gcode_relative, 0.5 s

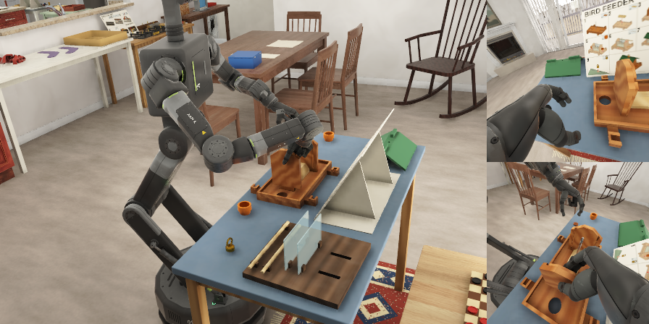R 406 -122 139, -47 -4 -88, 13 98 -11, 11, tips 17 30 125, 24 56 126, 5 55 125, -10 44 56, -22 42 51. L 371 188 113, 18 -33 -93, -96 -25 -10, 60, tips 15 -9 124, 24 -84 125, 7 -84 125, -9 -40 66, -21 -40 59. Base. Camera 655 -1562 860, -25 86 -44, 97 24 -8

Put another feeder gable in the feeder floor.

T1 G91 G1 X-0.2 Y-0.1 Z-8.6 A0.0 B0.0 C0.0 S0.0
T2 G91 G1 X0.0 Y0.0 Z0.0 A0.0 B0.0 C0.0 S60.5
